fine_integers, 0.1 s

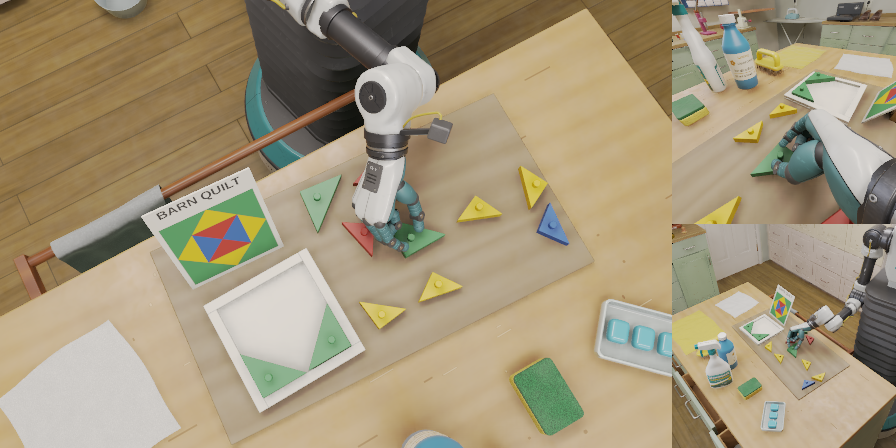R 495 -327 922, 62 10 -78, 15 -99 0, 11, tips 15 27 124, 16 64 126, 6 43 74, -10 41 66, -21 39 60. Base. Camera 585 -558 1850, -19 17 -97, 68 74 0
49485,-32702,92200,-29015,-2233,-10326,1146,1550,2738,12437,1566,6446,12587,608,4322,7431,-1014,4050,6612,-2109,3943,5962,0,0,0

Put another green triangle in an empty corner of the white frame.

49503,-32661,91856,-29008,-2230,-10340,559,1450,3138,12437,1566,5746,12586,574,4356,7412,-1018,4059,6596,-2078,3943,5982,-3,-5,1
